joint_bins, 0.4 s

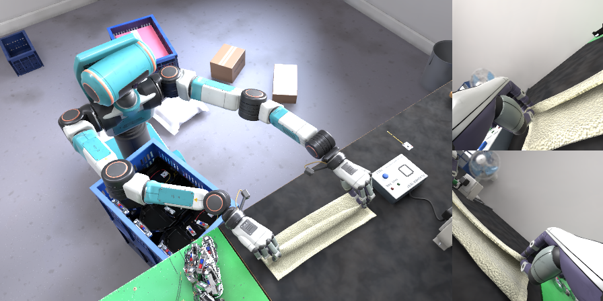R joints 125 -1 -94 43 42 -35 61, 930 104 789, 59 15 -80, 77 19 61, 0, tips 17 44 118, 23 59 122, 6 58 121, -8 28 64, -17 31 56. L joints 115 37 -66 38 59 -30 12, 953 432 789, 60 8 -80, -79 -10 -60, 0, tips 16 -44 118, 23 -59 122, 5 -58 121, -8 -29 64, -17 -31 57. Torso joints 23. Camera 1191 -187 1819, -51 30 -81, 55 83 -4

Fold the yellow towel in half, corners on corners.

127 126 128 124 130 130 126 0 128 128 128 128 128 128 128 128 128 128 128 128 128 128 128 128 126 128 125 129 130 126 0 128 128 128 128 128 128 128 128 128 128 128 128 128 128 128 128
